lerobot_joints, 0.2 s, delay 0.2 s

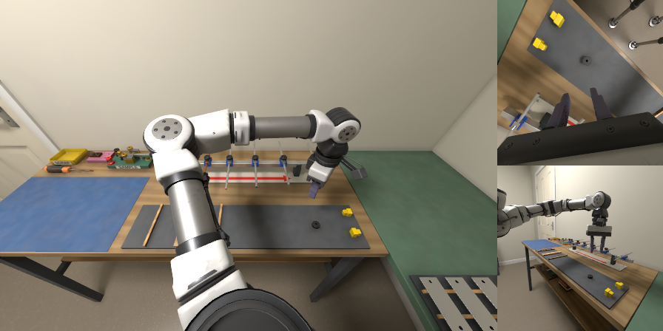R joints -31 107 83 115 72 88 43, 620 -207 938, 0 0 -100, -79 61 0, 38. Torso joints 568. Base. Head 0 42. Camera 253 0 1367, 74 0 -67, 0 -100 0
{"j1.pos": -31.4, "j2.pos": 107.1, "j3.pos": 83.3, "j4.pos": 115.0, "j5.pos": 71.9, "j6.pos": 88.5, "j7.pos": 43.2, "grip.pos": 34, "t1.pos": 568.1, "forward.pos": 0.0, "left.pos": 0.0, "turn_left.pos": 0.0, "pan.pos": 0.1, "tilt.pos": 41.9}

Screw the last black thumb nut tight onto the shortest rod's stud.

{"j1.pos": -28.6, "j2.pos": 109.0, "j3.pos": 92.4, "j4.pos": 123.9, "j5.pos": 75.1, "j6.pos": 77.3, "j7.pos": -5.7, "grip.pos": 34, "t1.pos": 568.1, "forward.pos": 0.0, "left.pos": 0.0, "turn_left.pos": 0.0, "pan.pos": 0.1, "tilt.pos": 41.9}
